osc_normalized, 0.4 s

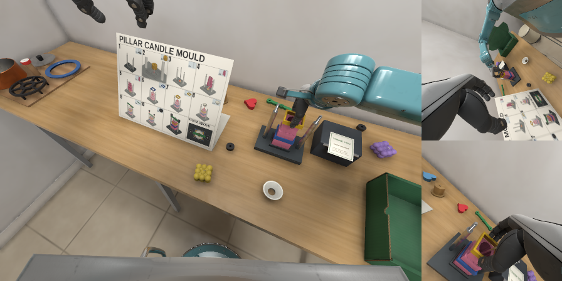R 503 -238 150, 1 1 -100, 92 -38 1, 44, tips 15 17 124, 21 76 125, 4 76 125. L 451 152 419, 46 -3 -89, 7 100 0, 54, tips 15 -12 124, 21 -81 125, 4 -82 125. Base. Head 2 54. Camera 145 2 521, 58 2 -81, 3 -100 0

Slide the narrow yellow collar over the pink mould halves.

[-0.001, 0.002, -0.023, 0.000, 0.000, 0.000, 0.38, 0.000, 0.000, 0.000, 0.000, 0.000, 0.000, 0.000, 0.000, 0.000, 0.000, 0.000, 0.000, 0.000, 0.000, 0.000, -0.12, 0.000, 0.000, 0.000, 0.000, 0.000, 0.000, 0.000, 0.000, 0.000, 0.000, 0.000, 0.000, 0.000, 0.000]
